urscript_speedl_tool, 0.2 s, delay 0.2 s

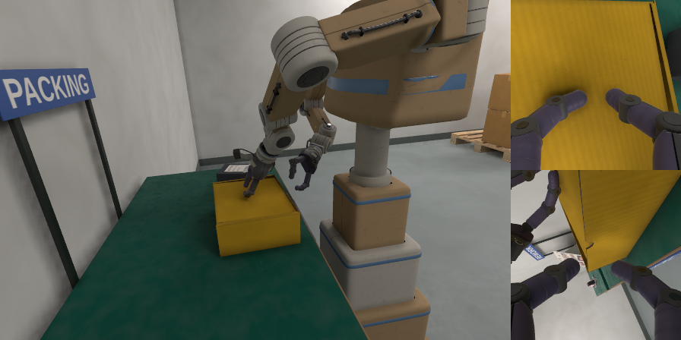R 102 372 859, -52 28 -81, 40 91 7, 28, tips 0 -23 146, 0 22 147. L -55 361 806, -44 81 40, 4 -43 90, 16, tips 0 17 146, 0 -16 146. Base. Camera 475, -3 35 94, 100 8 0

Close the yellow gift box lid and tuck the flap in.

speedl(in_tool([0.092, -0.051, -0.124, 0.09, 0.11, 0.03]), a=5) # right
rq_move(218) # right
set_thumb([0.000, 0.015, 0.000]) # right
set_index([0.000, -0.011, 0.000]) # right
speedl(in_tool([0.072, 0.008, -0.131, 0.17, -0.06, 0.17]), a=5) # left
rq_move(255) # left
set_thumb([0.000, -0.046, -0.016]) # left
set_index([0.000, 0.085, -0.033]) # left
set_base([0.000, 0.000, 0.00])
